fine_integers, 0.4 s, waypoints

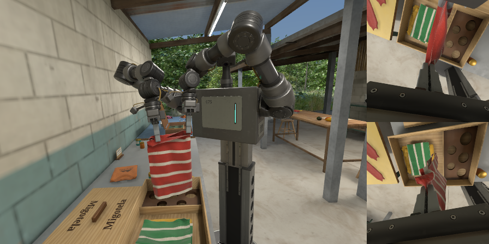R 449 -144 401, 7 17 -98, -75 -64 -17, 3. L 364 -46 427, 19 5 -98, -74 -65 -18, 2. Base. Camera 949 352 602, -80 -57 -19, -58 82 -5
44873,-14385,40133,-26892,12179,73,287,36352,-4625,42742,-27299,12569,-2312,203,0,0,0

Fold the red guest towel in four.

48436,-12894,39475,-26410,12953,-67,0,40655,-2658,42107,-26833,13390,-2443,482,1,0,-3
